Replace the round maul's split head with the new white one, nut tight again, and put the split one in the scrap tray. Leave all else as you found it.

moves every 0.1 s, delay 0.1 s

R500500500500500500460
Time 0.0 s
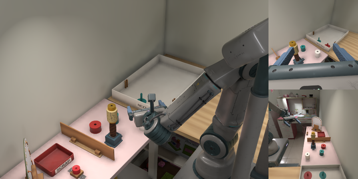C535 R507701517484529594598492519110e583629478

R499500501498502506460
R496501503494505514460
R494502506489509524483
R492503508485513532500
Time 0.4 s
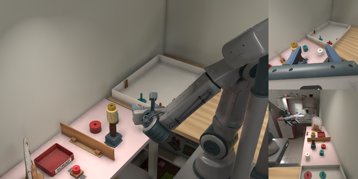C535 R506702518485534593598513511060e584629477

R491503508483516536500
R490503509482518538500
R490504509483521538500
R490503508483523537500
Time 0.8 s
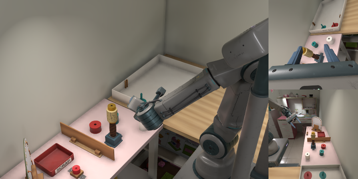C535 R502703522486549586574563477060e586630475

R489504508483524536500
R490503508483525535500
R490503509483527534500
R490503509483529533500
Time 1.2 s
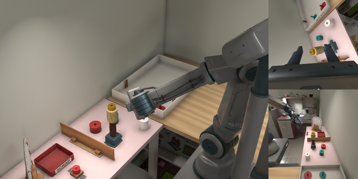C535 R497704526488563577519577440060e584630475

R490503508484530532500
R489503507484531530500
R490503508484533529500
R490502509484534528500
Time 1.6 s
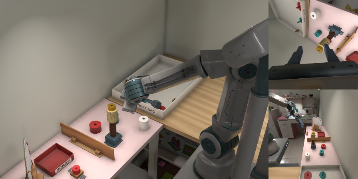C535 R493706529489574567462559429060e581629477

R490502508485535526500
R489503507485537524500
R489503508485538523500
R490502508485539521500
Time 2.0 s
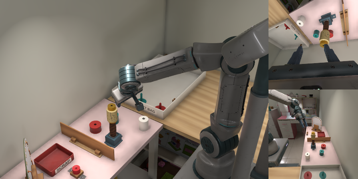C535 R488707533492585552409514462060e575628484

R491502507486539519500
R490502507486540518500
R490502508486542517500
R490501508487542515500
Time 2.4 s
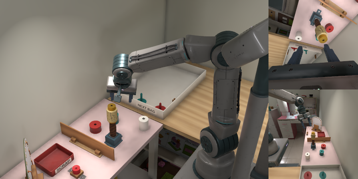C535 R484708536494593537404485522060e569628493

R490501508487543513500
R490501507487544511500
R490502507488544509500
R490502507488544507500e488505528
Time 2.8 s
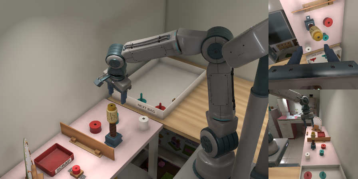C535 R480708540497598521441481579060e564629504

R490501507488544505500
R490501508489544504500
R491502506491536502500
R495503503494524500500
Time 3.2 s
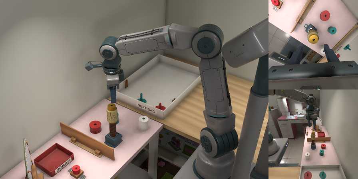C535 R476709543499600505499494600060e559632514

R497505503496517500500
R497506502497514500500e490501494
R498510502498510500500e489500488
R498514500499505500500e491500491
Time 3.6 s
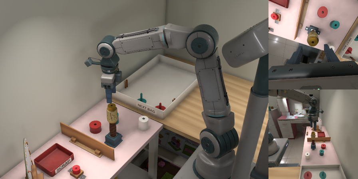C535 R474712544500600500521500598060e555633513

R500512501500503500500e495501496
R500505501500501500500
hold
hold
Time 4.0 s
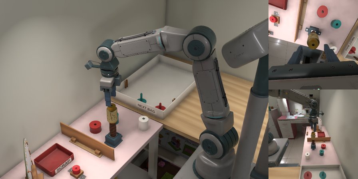C535 R474715544500600500523500597060e553633513

R501511500500500500492
R502521499500499500488
R502523499
R501518500
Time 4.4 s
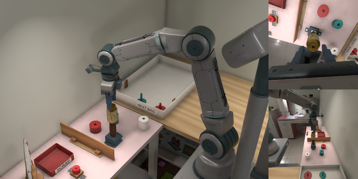C535 R475722544500600500522500597048e552634514

R500510500
R500504500
hold
hold
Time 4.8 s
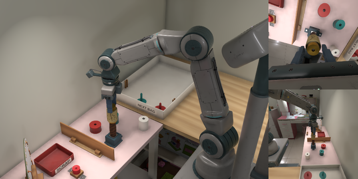C535 R475725544500600500522500597048e551634514

R500499500500500500460
R500500500500500500460
R500500500500500500469
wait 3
R500500500500486500500
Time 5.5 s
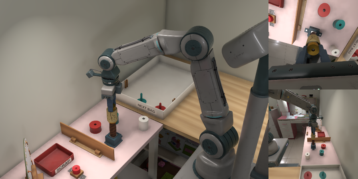C535 R475725544500600500522500597031e551634514

R500500500500471500500
R500500500500465500500
R500500500500468500500
R500500500500480500500
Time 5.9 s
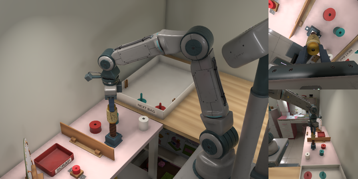C535 R475725544500600500482500598031e552634515

hold
hold
hold
R500500500499476500500
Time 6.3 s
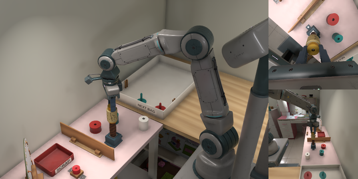C535 R475725544500600500471500596031e552634515

R500500500499453500500
R500500500499444500500
R500500499499444500500
R500500499499444500500
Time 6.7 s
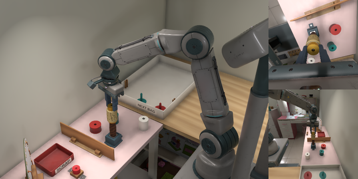C535 R475725544500600501418500558031e553634517

R500500499499443500500
R501500499499443500500
R501500499498444500500e504502512
R501500499498444499500
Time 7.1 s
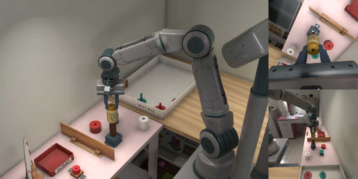C535 R474725544499600501403499477031e554635520

R500500499499443499500
R500500499499443499500
R501500500499443499500e503505516
R501500500499444499500
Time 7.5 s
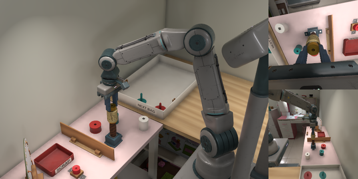C535 R474725544499600501453500412031e556636525

R501500500499444499500
R501500499499443499500
R501500500499443499500e504508521
R501500500499444499500
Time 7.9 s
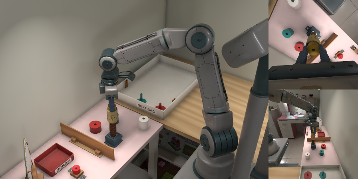C535 R474724544499600501536501407031e558638532

R501500500499444499500
R501500499499443499500e504513525
R501500499499443499500
R501500500499444499500
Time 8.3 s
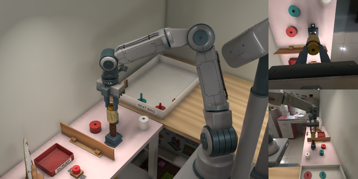C535 R474724544499600501594501465031e560643542

R501500500499444499500e502519529
R501500500499443499500
R501500500499447499500
R501500500499467499500
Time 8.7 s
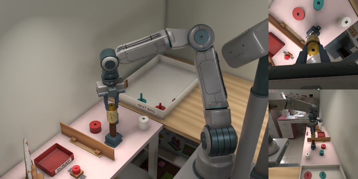C535 R474724544499600501588500547031e561651553

hold
hold
R500500499500500499500
R500500499500500499515
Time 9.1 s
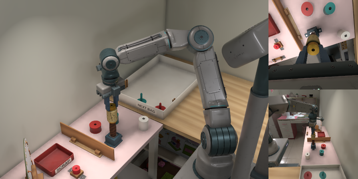C535 R475724544499600500578500563031e561652555

hold
hold
hold
R500500500500504500500
